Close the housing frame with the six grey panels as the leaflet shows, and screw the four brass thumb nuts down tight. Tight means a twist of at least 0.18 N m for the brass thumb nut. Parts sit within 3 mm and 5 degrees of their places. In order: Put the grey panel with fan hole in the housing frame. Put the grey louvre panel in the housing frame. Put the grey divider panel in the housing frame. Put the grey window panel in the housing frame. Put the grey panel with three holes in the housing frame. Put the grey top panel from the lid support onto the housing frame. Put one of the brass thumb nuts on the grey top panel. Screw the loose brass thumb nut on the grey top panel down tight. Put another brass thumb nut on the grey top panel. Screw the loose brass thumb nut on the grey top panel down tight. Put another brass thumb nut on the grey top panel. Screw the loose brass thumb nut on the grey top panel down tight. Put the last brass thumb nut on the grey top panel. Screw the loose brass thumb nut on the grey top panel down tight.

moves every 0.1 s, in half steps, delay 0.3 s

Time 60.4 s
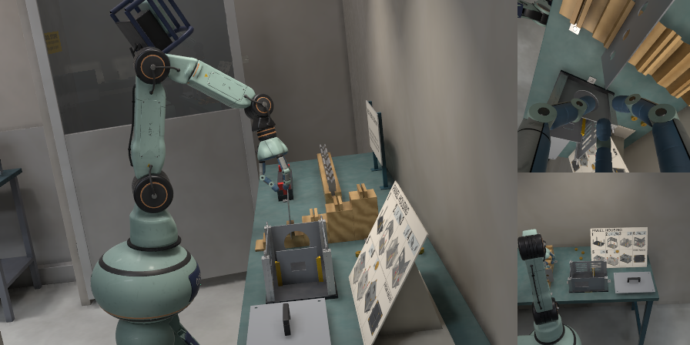C513 R501632761513597478599486496024t500480646i517510646m483510647e420528755

R508520528496502509500
R503520512
hold
hold
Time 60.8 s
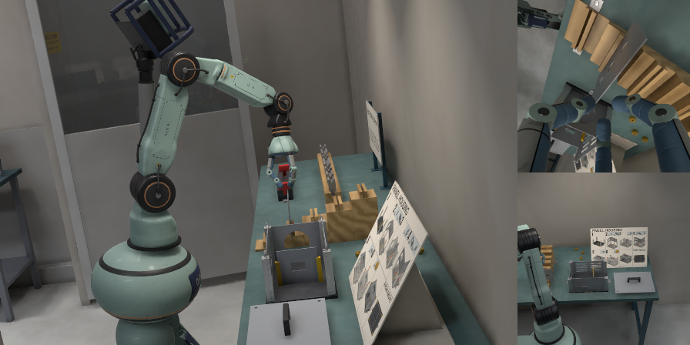C513 R505635775496595470600502494024t500480646i517510646m483510647e438533764

hold
R500514496
R497528492498498501500
R496536490
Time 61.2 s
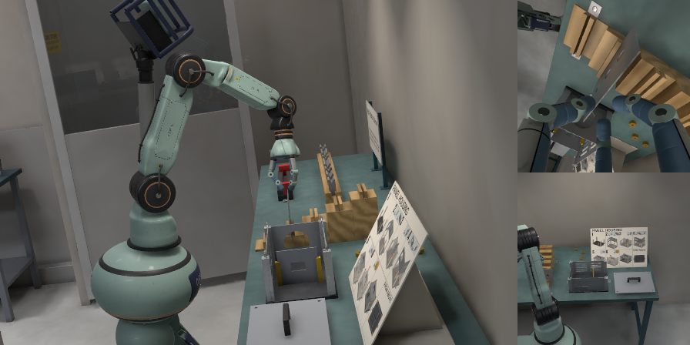C513 R505638777494595470600504493024t500480646i517510646m483510647e440535765

R498536489499500498500
R498528489
R497520492
hold
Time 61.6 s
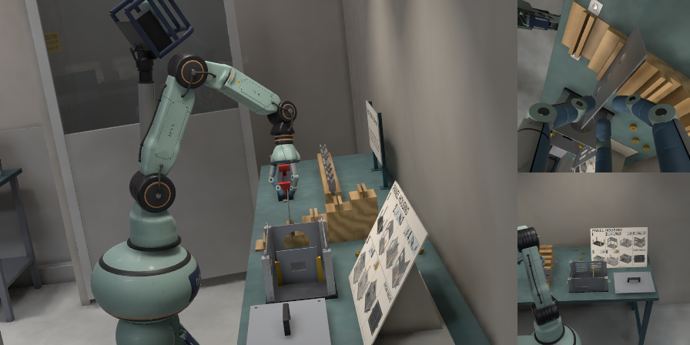C513 R504643775494595469600504494024t500480646i517510646m483510647e442536766

R500502500
R500500500t500504500i496498500m504498500
hold
Rt500504500i496497500m504497500
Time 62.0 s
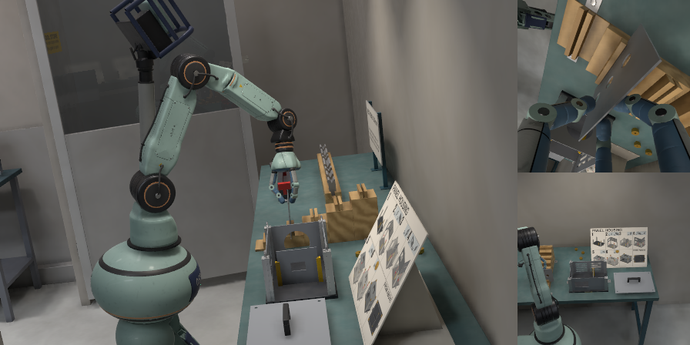C513 R504647774495595469600503494024t500480646i517510646m483510647e444536766

Rt500504500i496497500m505497500
Rt500504500i496497500m505497500
Rt500504500i496498500m505497500
Rt500504500i495498500m505497500
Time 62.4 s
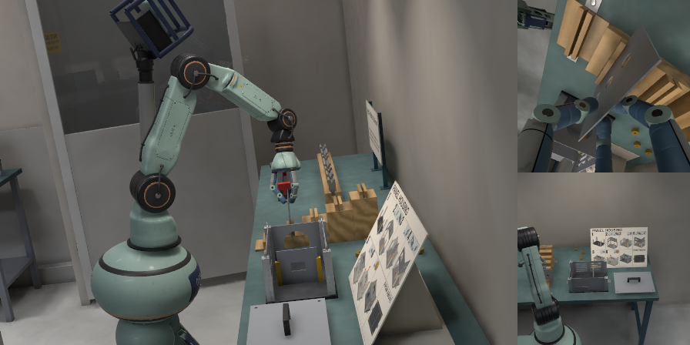C513 R504647774495595469600503494016t500484646i514508647m486508647e444536766

Rt500504500i495497500m505497500
Rt500499500i495497500m501500499
Rt500503499i496497498m505497497
Rt500511494i488492491m514491491
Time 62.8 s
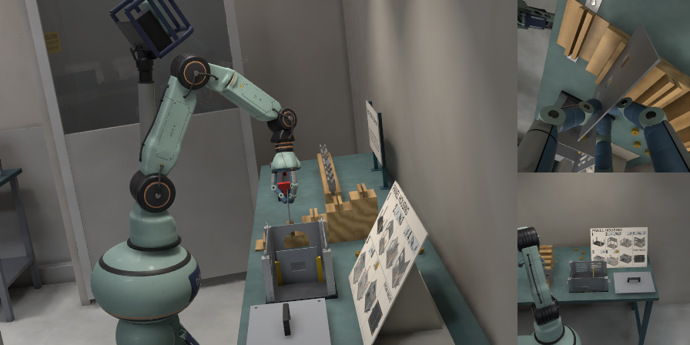C513 R504647774495595469600503494006t500489647i509505647m491505647e444536766

Rt500518490i480488484m522487484
Rt500519488i478487481m524486481
Rt500519489i478487482
Rm523487482
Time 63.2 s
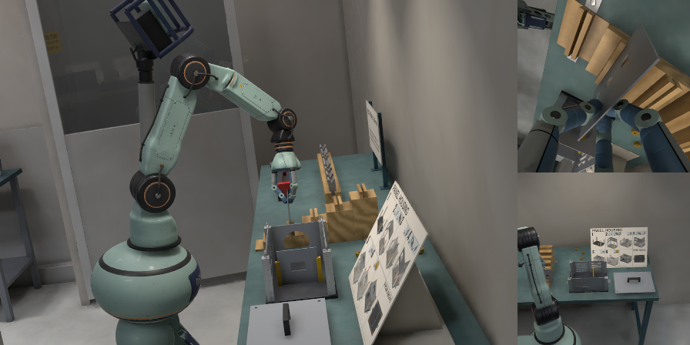C513 R504647774495595469600503494000t500490646i506503646m495503646e444536766

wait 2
R500484500
R500464500
R500450500
R501438497500498500500
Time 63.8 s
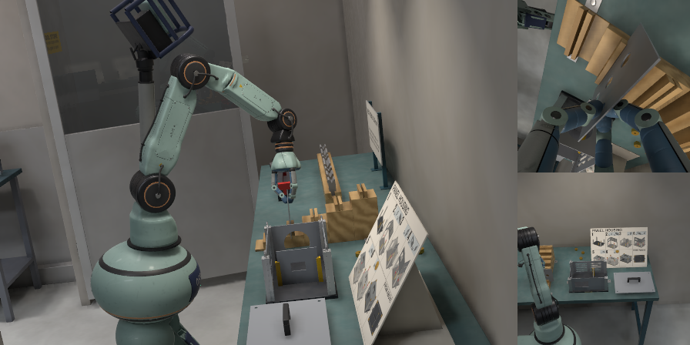C513 R504647774495595469600503494000t500491646i505503646m495503646e444536766

R501424483501492502500
R502416466504486502500
R498426442506476501500
R499444420507468503500
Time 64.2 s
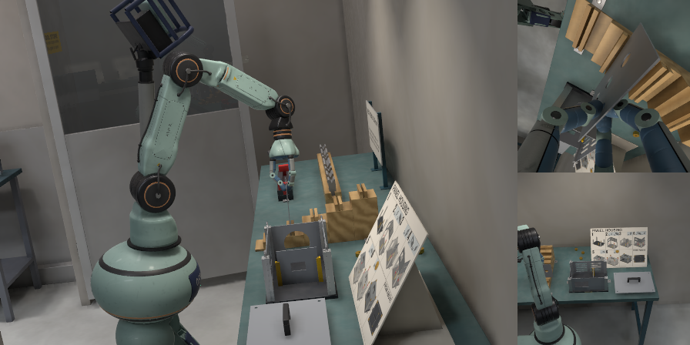C513 R504635773496595469600503496000t500491646i505503646m495503646e439534764

R499464406507462503500
R499480398506458501500
R498486397506456501500
R498488397504456500500
